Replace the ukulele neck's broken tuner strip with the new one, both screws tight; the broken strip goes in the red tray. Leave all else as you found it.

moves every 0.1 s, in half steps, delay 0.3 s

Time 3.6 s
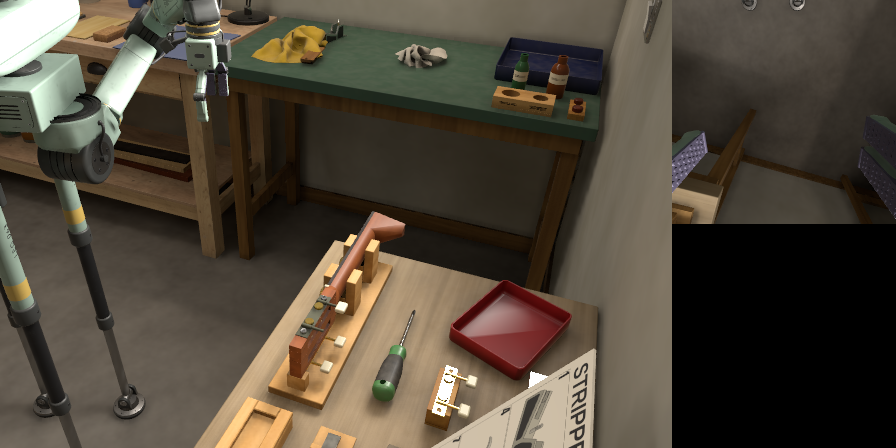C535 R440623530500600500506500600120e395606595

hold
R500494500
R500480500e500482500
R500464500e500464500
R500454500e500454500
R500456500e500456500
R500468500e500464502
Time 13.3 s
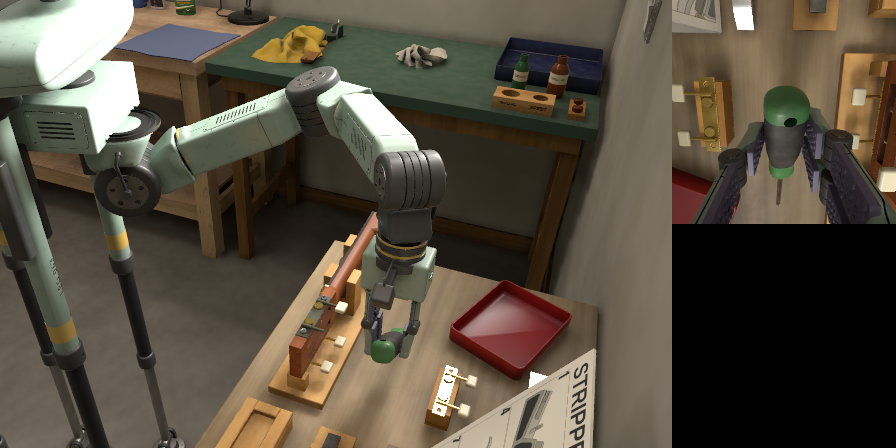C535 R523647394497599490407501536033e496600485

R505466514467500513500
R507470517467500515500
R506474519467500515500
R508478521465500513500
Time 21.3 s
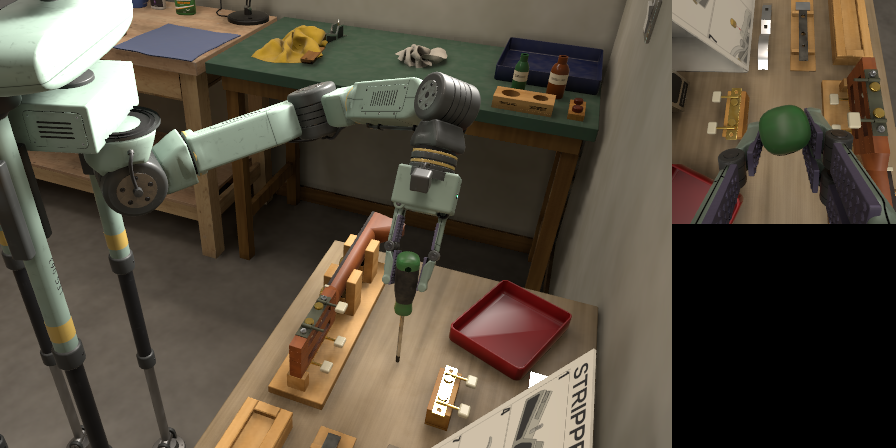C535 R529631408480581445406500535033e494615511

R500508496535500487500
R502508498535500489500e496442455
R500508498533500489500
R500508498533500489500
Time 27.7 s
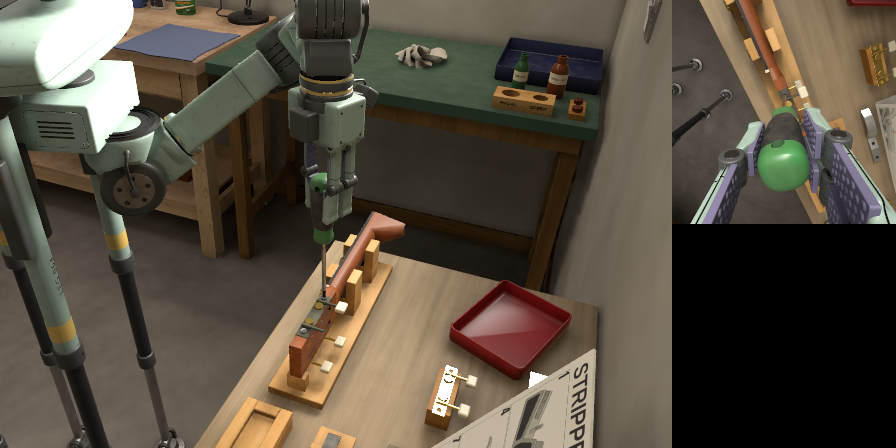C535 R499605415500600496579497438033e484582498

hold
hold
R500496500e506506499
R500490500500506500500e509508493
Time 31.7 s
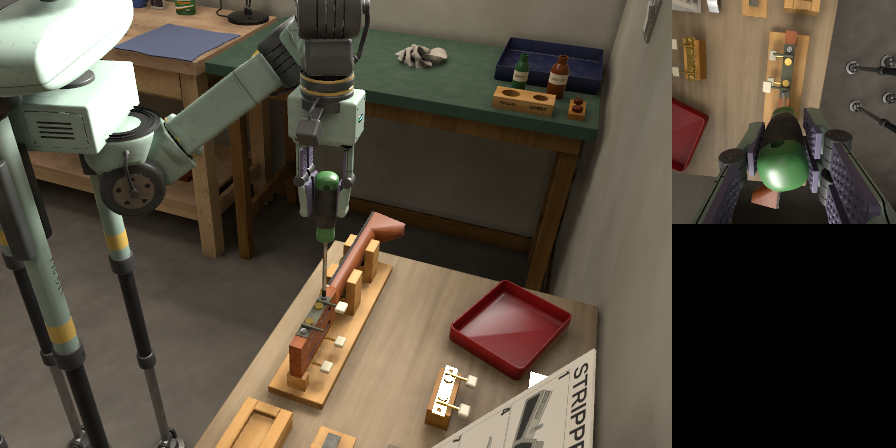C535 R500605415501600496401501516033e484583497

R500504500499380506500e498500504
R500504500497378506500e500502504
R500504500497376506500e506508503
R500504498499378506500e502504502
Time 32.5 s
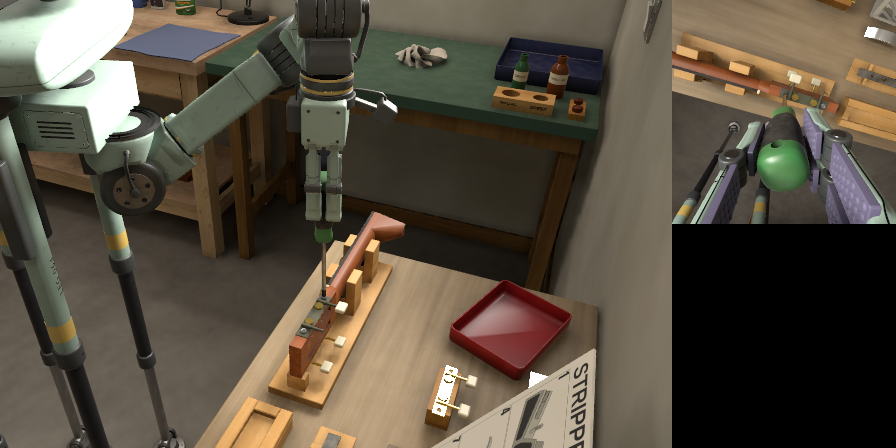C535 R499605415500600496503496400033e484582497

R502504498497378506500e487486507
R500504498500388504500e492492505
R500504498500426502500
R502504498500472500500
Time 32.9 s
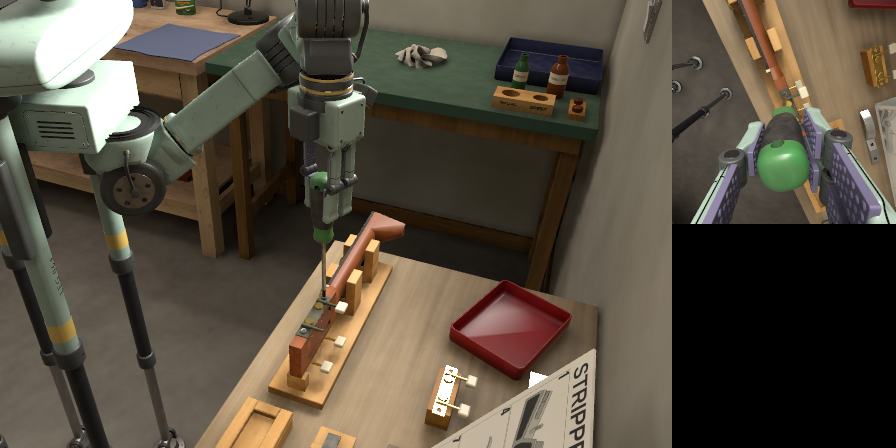C535 R499605415500600496579498439033e484582497

hold
R502506500500498500500
hold
R502504500
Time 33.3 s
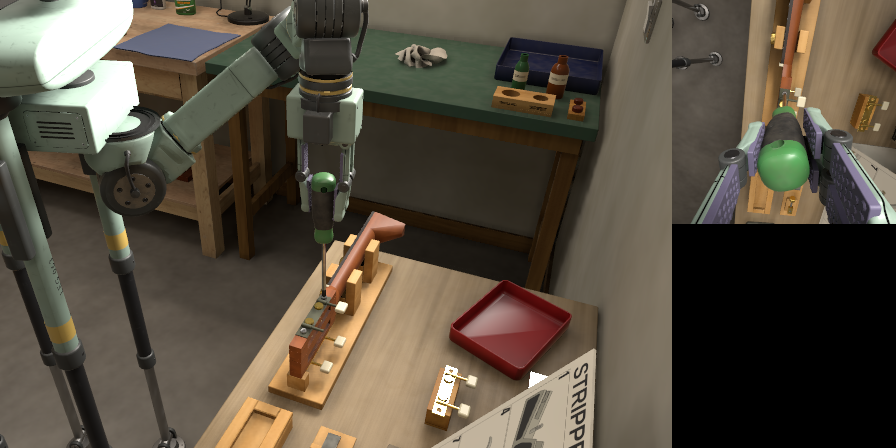C535 R499604415500600496598499478033e482580498

R502496500e506506497
R502490500500508500500e509510493
R500488500500548498500e519522488
R498494500500592496500e530536482
R500500498501612494500
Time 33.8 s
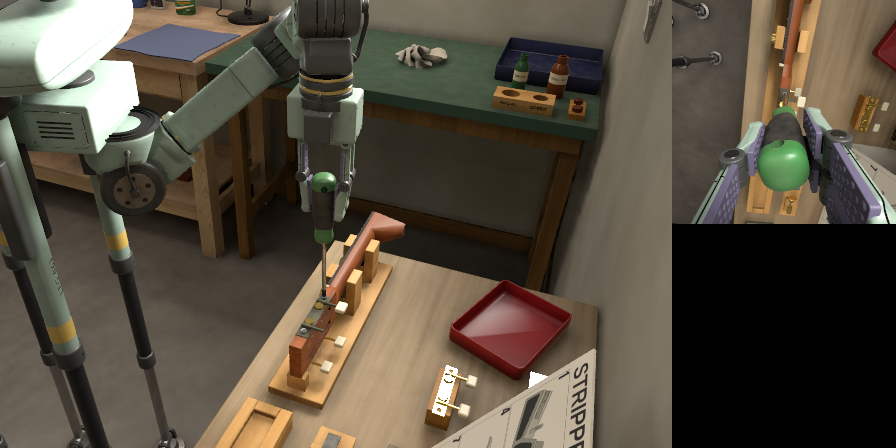C535 R499604415500600496598499478033e483580498

R502500500501618494500e517522489
R500498500500618496500e504504496
R500498502500618496500e500498500
R500500500501616494500e500498500
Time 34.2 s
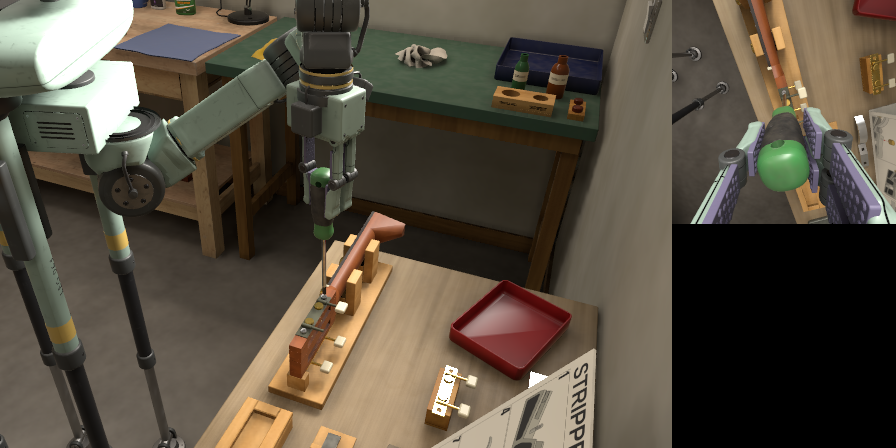C535 R499603415501600496572497430033e488587495

R502502500501618494500e498498500
R500500500500620496500e498498500
R500500500500616496500e500498500
R500498500501616494500e500498500
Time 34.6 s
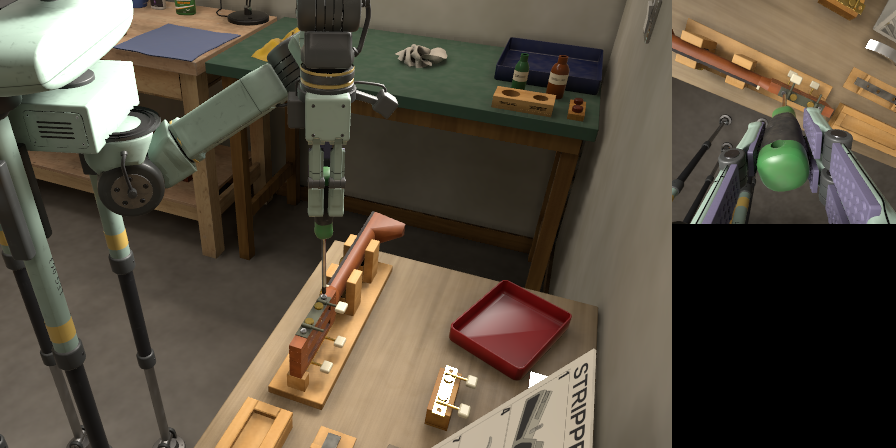C535 R499603415500600496494496400033e488588495

R500500500501620494500e500500498
R500500500500618496500e498498500
R500500498500620496500e500498498
R500500498500620496500e500500498
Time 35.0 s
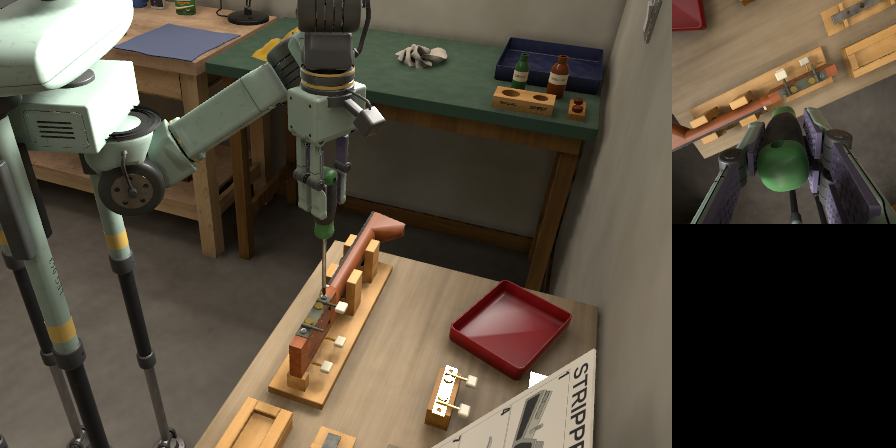C535 R500603415501600496420498440033e488587495

R500500500501618494500e500500498
R500498500501618494500e500500500
R500498500500618496500e500498500
R498500500502620496500e500500498
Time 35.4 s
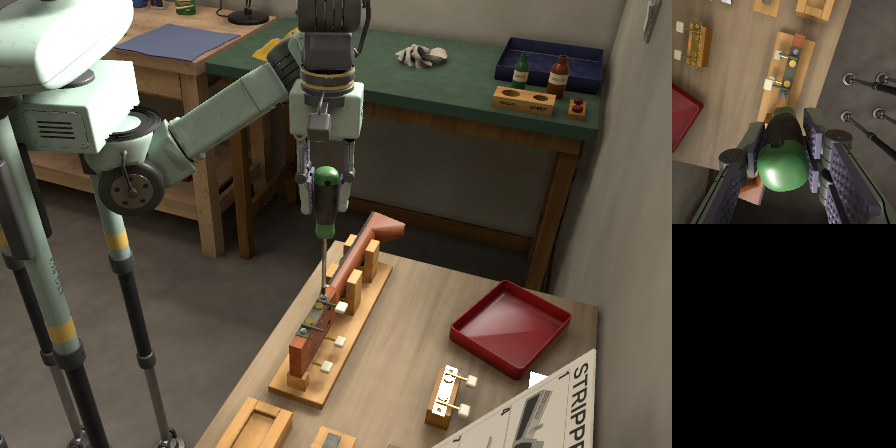C535 R499603414500600496403501522033e488587494

R500500500500616496500e500500500
R500500500501618494500e500500500
R500500500500610496500e500500502
R498508500500570498500
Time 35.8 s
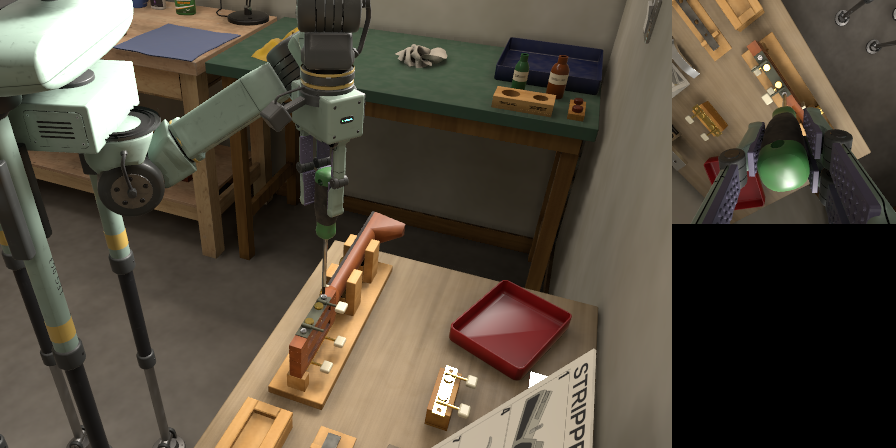C535 R499603415500600496454503588033e488587494

R500516500500520500500
R500512500500456500500
R500504500500408504500e470462518
R500504500499386506500e475468512
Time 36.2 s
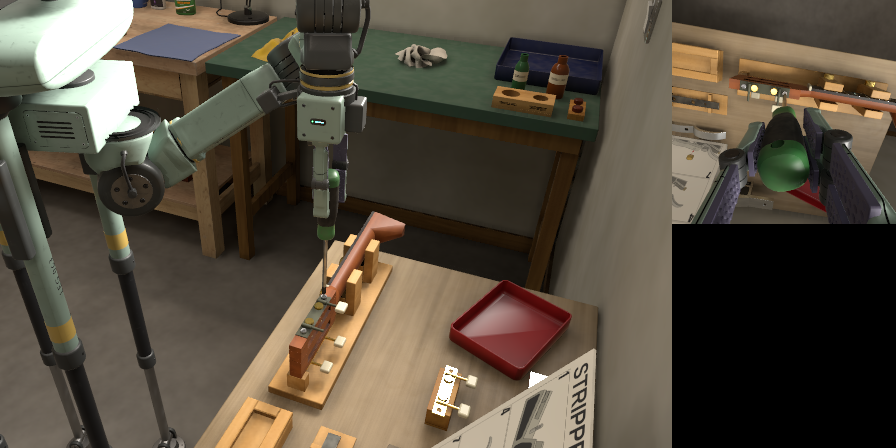C535 R499603414500600496525504597033e489588494

R502504500499380506500e487486507
R502504500499378506500e496494502
R502504500499380506500e500500500
R500504500499380506500e506508499
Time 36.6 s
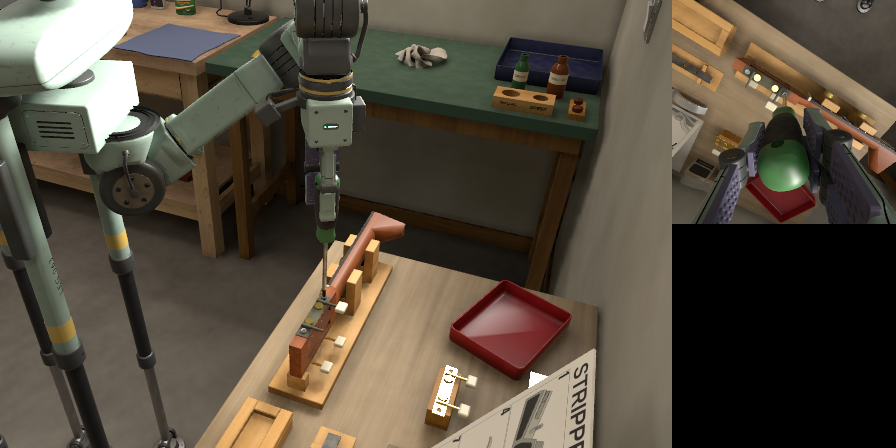C535 R499604415501600496473504596033e485583497

R500504500499380506500e504504500
R500504500499378506500e500500502
R500504500499382506500e500502500
R500504500499378506500e500502500
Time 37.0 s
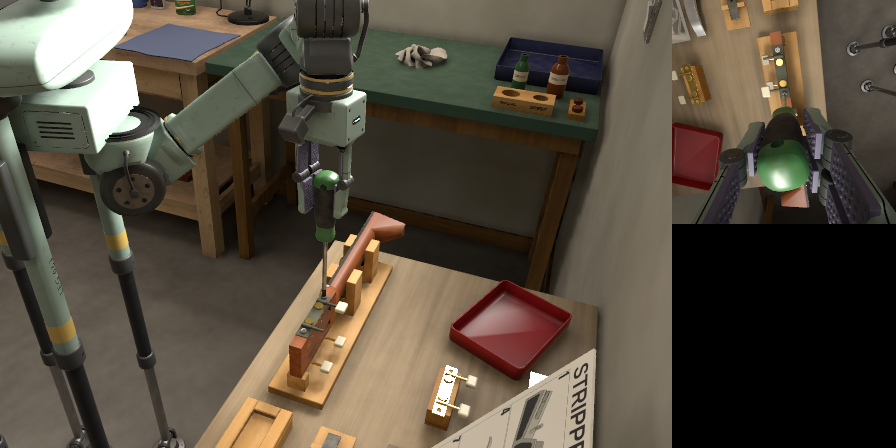C535 R499604415501600496409503542033e484583497

R500504500499382506500e502504502
R500504500499380506500e502502502
R500504500499380506500e504506502
R500504500497380506500e502504502
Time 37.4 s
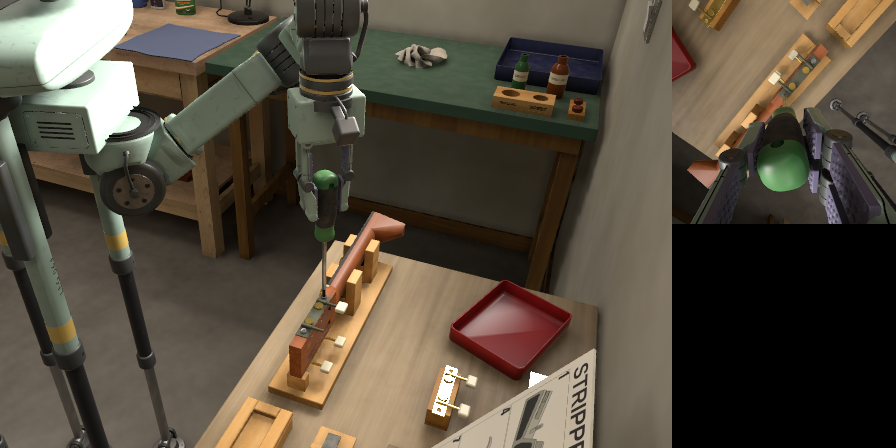C535 R499604415501600496409499458033e484582497

R500504498497378506500e498498504
R500504498497380506500e498500504
R500504498497382506500e506508501
R500504498497380506500e504506500
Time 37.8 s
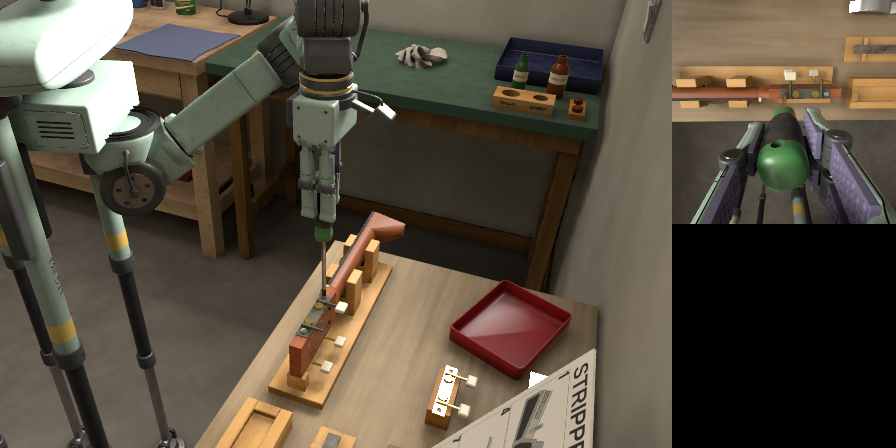C535 R499604415501600496473497404033e484583497

R500504498497378506500e498496504
R500504498498380504500e489488507
R500504498500388504500e492490505
R502504498500426502500
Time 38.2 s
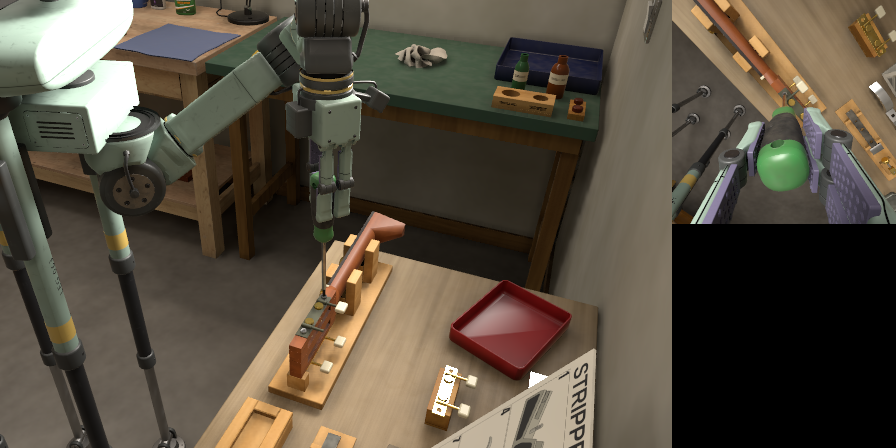C535 R499604415500600496556497417033e484582497

R502506498500470502500
hold
hold
R500496498e504506498
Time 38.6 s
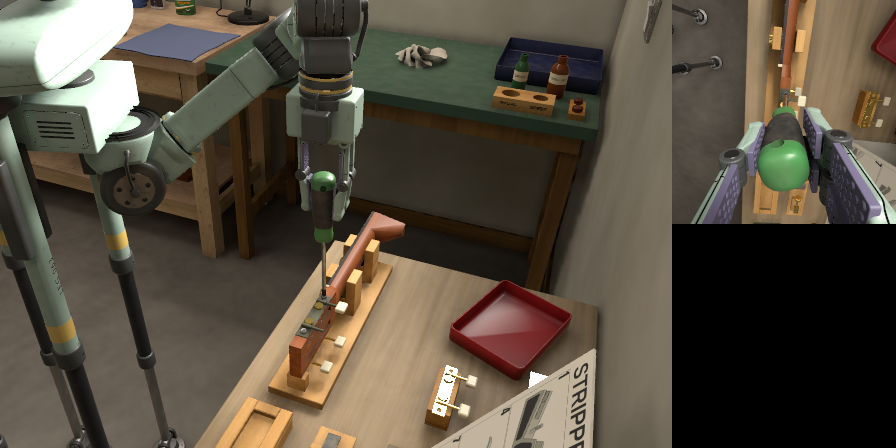C535 R499604415500600496597499476033e482580498

R500490500500508498500e508510495
R500488500500548498500e519522490
R500494500500592496500e529538484
R502500500500614496500
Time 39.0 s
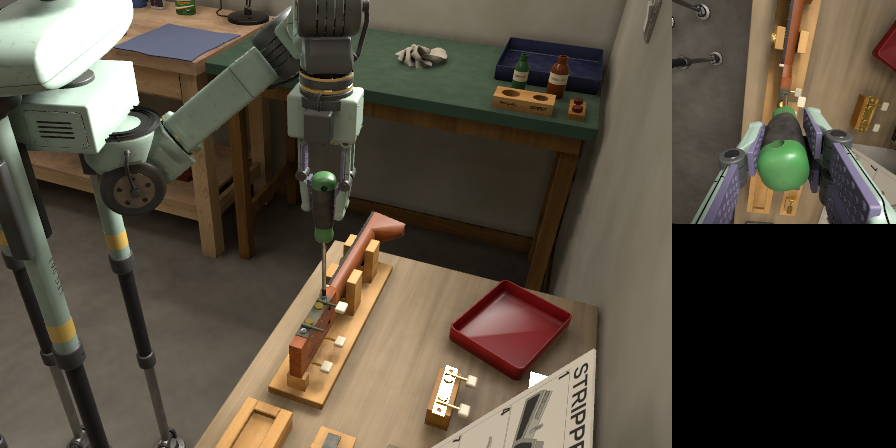C535 R499604415500600496598499478033e483580498

R502500500500616496500e517522491
R500498500500616496500e502500498
R500498500501618494500e498496502
R500500500501620494500e498500500
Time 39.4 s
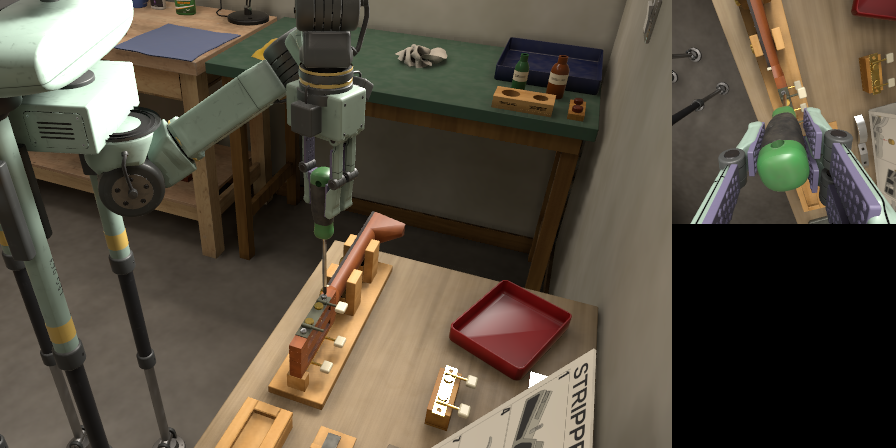C535 R499603415500600496571497430033e488587495

R500500500500620496500e498500500
R500500500500620496500e500498500
R500500500501618494500e500498502
R500500500501618494500e500498500
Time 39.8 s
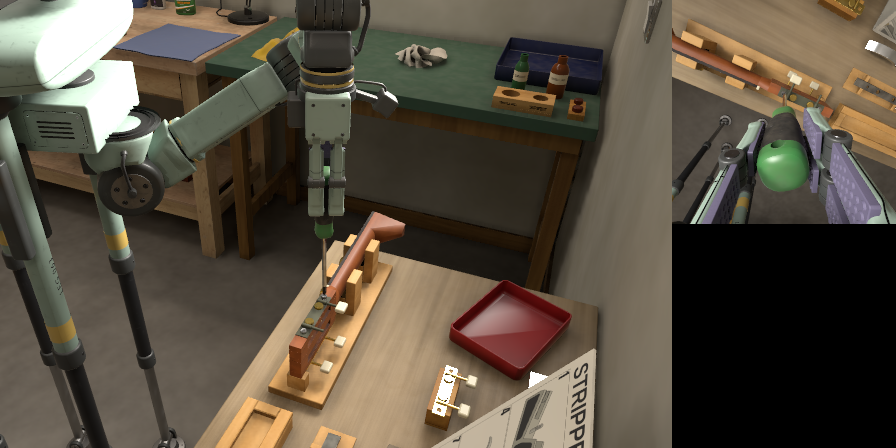C535 R499603415500600496494496400033e488587494

R500500500500616496500e498500500
R500500500500618496500e500500500
R502500500500618496500e500500500
R500498500500618496500e500498500
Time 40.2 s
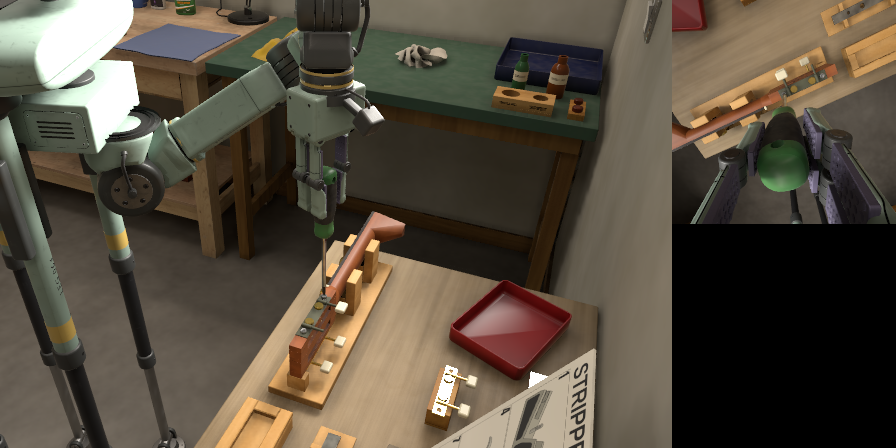C535 R499603415501600496420498440033e488587494

R500500498500618496500e500498498
R500500498501618494500e500500498
R500500500501620494500e500500500
R498498500500618496500e500500500
